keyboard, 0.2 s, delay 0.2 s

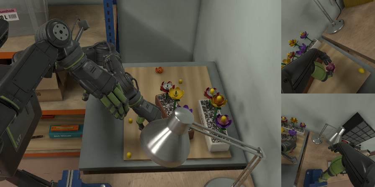R -94 603 576, 1 100 0, 93 0 -37, 96, tips 15 -12 123, 21 106 124, 4 106 125, -13 107 122, -28 104 102. L 32 925 734, 0 100 -1, -95 0 31, 24, tips 15 -27 124, 24 -66 126, 6 -65 124, -10 -41 59, -22 -40 54. Base. Camera 998, 0 70 71, 100 0 0

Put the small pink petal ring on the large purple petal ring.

L> d23 r36 w5 e2 x15
